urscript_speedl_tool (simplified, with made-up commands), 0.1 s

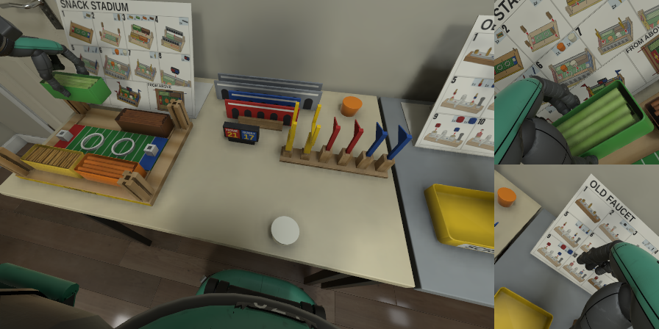R 478 176 162, 0 100 0, 20 0 98, 96, tips 15 -12 123, 21 106 124, 4 106 125, -13 107 122, -28 104 102. L -465 307 471, 0 100 -1, -22 0 -98, 49, tips 15 -13 124, 24 -76 125, 7 -76 125, -10 -42 56, -22 -42 51. Base. Head 13 48. Camera 461, -3 83 55, 100 3 0

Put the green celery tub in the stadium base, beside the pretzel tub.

right: speedl(in_tool([0.000, 0.000, 0.000, 0.00, 0.00, 0.00]), a=5)
right: rq_move(0)
right: set_thumb([0.000, 0.000, 0.000])
right: set_index([0.000, 0.000, 0.000])
right: set_middle([0.000, 0.000, 0.000])
right: set_ring([0.000, 0.000, 0.000])
right: set_little([0.000, 0.000, 0.000])
left: speedl(in_tool([0.001, 0.006, 0.175, 0.00, 0.00, 0.00]), a=5)
left: rq_move(164)
left: set_thumb([0.000, 0.000, 0.000])
left: set_index([0.000, 0.000, 0.000])
left: set_middle([0.000, 0.000, 0.000])
left: set_ring([0.000, 0.000, 0.000])
left: set_little([0.000, 0.000, 0.000])
set_base([0.000, 0.000, 0.00])
set_head([0.00, 0.00])
